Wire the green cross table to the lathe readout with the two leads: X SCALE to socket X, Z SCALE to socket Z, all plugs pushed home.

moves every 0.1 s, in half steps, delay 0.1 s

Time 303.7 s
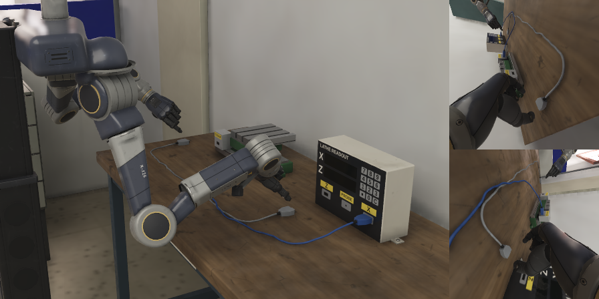C519 R534657613558576530454500589031t515515624i515578626m506544574r490541566l479539559e458645540 L454658759557577531452500588031t515485624i515421625m506456574r490460566l479461559e366624711

R514530504502498499500 L516526509
R516542505 L522540514
R514544504501498497500 L518544511
R509538503e502500499 L510540505500502500500
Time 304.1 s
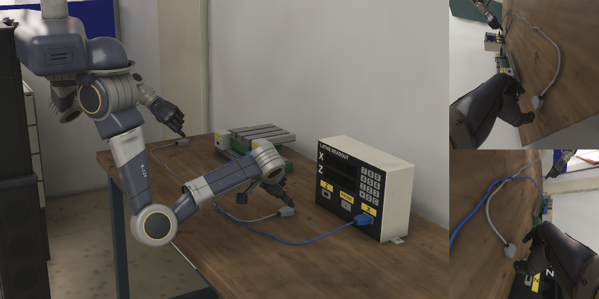C519 R537664614558576531453500588031t515515624i515578626m506544574r490541566l479539559e459645541 L457663761557577530453500588031t515485624i515421625m506456574r490460566l479461559e371623712

R504526501 L504528501
R502514499500500500500 L502516499
R498506501
R499502498
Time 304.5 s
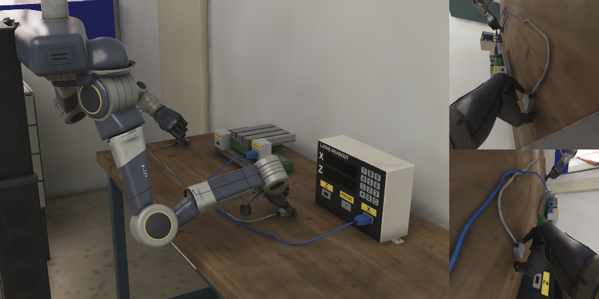C519 R539670615558575531453500588031t515515624i515578626m506544574r490541566l479539559e459645541 L459670762557577529454501589031t515485624i515421625m506456574r490460566l479461559e374624713

L499498498
hold
R497498499t500504500i500495500 Lt500496500i500504500
Rt500505500 Lt500495500i500505500
